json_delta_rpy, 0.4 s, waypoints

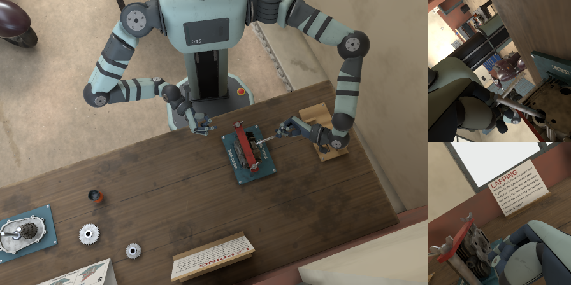R 379 -14 100, 28 94 -17, 96 -29 -1, 0, tips 17 37 67, 15 40 104, 5 37 62, -8 34 55. L 449 197 142, 18 -94 -28, 98 16 8, 0, tips 12 -52 97, 18 -36 103, 4 -25 95, -9 -37 47. Base. Camera 834 -45 1335, -31 2 -95, 13 99 -2

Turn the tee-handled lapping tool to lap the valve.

{"right": {"position": {"x": -0.5, "y": 0.7, "z": 0.2}, "thumb": {"thumb_x": 0.3, "thumb_y": -0.2, "thumb_z": 0.2}, "index": {"index_x": 0.2, "index_y": -0.6, "index_z": -0.2}, "middle": {"middle_x": 0.0, "middle_y": 0.0, "middle_z": -0.1}, "ring": {"ring_x": 0.0, "ring_y": 0.0, "ring_z": -0.1}}, "left": {"position": {"x": -12.7, "y": 3.2, "z": -2.0}, "rotation": {"roll": 8.6, "pitch": -27.6, "yaw": -10.4}, "thumb": {"thumb_x": 7.0, "thumb_y": -21.2, "thumb_z": -16.8}, "index": {"index_x": -4.3, "index_y": 14.5, "index_z": -8.7}, "middle": {"middle_x": -0.2, "middle_y": 1.3, "middle_z": -1.1}, "ring": {"ring_x": 0.1, "ring_y": 0.6, "ring_z": 0.0}}, "base": {"forward": -0.1, "left": 0.0, "turn_left": 0.0}}
